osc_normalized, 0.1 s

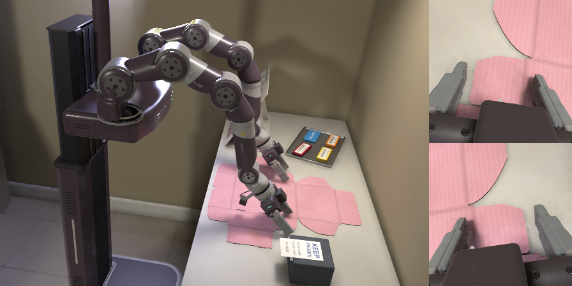R 591 -131 821, 65 5 -76, 1 -100 -5, 86. L 584 175 820, 65 -3 -76, 1 -100 5, 85. Base. Camera 443 -1275 1667, -9 88 -46, 99 14 8

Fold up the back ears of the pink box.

[0.004, 0.025, 0.005, 0.000, 0.000, 0.000, -0.83, 0.000, -0.019, 0.005, 0.000, 0.000, 0.000, -0.81, 0.000, 0.000, 0.000]
